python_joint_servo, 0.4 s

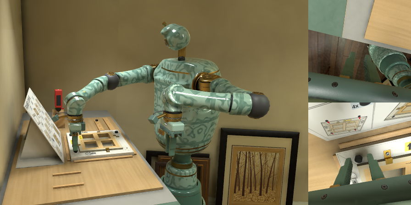R joints 91 -4 -107 38 -106 91 24, 597 -32 944, 0 0 -100, -18 -98 0, 34. L joints 81 84 -73 123 -127 114 -8, 358 391 1045, 0 0 -100, -16 -99 0, 21. Torso joints 367. Base. Camera 925 1208 1450, -50 -84 -22, -86 50 5
right.servo_j([1.596, -0.064, -1.872, 0.660, -1.851, 1.584, 0.424])
right.gripper.move(0.034)
left.servo_j([1.413, 1.465, -1.274, 2.148, -2.221, 1.984, -0.134])
left.gripper.move(0.021)
torso.move(0.367)
base.move(0.000, 0.000, 0.000)

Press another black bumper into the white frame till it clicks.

right.servo_j([1.617, -0.055, -1.871, 0.682, -1.849, 1.600, 0.427])
left.servo_j([1.412, 1.465, -1.275, 2.147, -2.222, 1.983, -0.133])
